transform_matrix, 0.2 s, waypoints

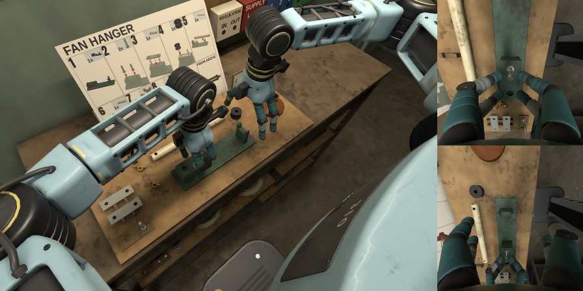R 399 -155 158, 0 0 -100, -100 3 0, 112, tips 19 -66 131, 19 66 131, -19 66 131, -19 -66 131. L 417 5 99, 0 0 -100, -100 3 0, 22, tips 19 19 131, 19 -19 131, -19 -19 131, -19 19 131. Base. Camera 161 178 625, 39 -38 -84, -65 -76 5
right matrix: -0.026 -1.000 0.003 0.399 -1.000 0.026 -0.002 -0.155 0.002 -0.003 -1.000 0.158; gripper: 0.112; thumb: 0.019 -0.066 0.131; index: 0.019 0.066 0.131; middle: -0.019 0.066 0.131; ring: -0.019 -0.066 0.131
left matrix: -0.029 -1.000 -0.003 0.417 -1.000 0.029 -0.001 0.005 0.001 0.003 -1.000 0.099; gripper: 0.022; thumb: 0.019 0.019 0.131; index: 0.019 -0.019 0.131; middle: -0.019 -0.019 0.131; ring: -0.019 0.019 0.131
base: 0.000 0.000 0.000

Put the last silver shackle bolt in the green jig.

right matrix: -0.026 -1.000 0.002 0.399 -1.000 0.026 -0.003 -0.155 0.003 -0.003 -1.000 0.158; gripper: 0.100; thumb: 0.019 -0.054 0.131; index: 0.019 0.054 0.131; middle: -0.019 0.054 0.131; ring: -0.019 -0.054 0.131
left matrix: -0.029 -1.000 -0.004 0.417 -1.000 0.029 -0.001 0.006 0.001 0.003 -1.000 0.104; index: 0.019 -0.020 0.131; middle: -0.019 -0.018 0.131; ring: -0.019 0.018 0.131
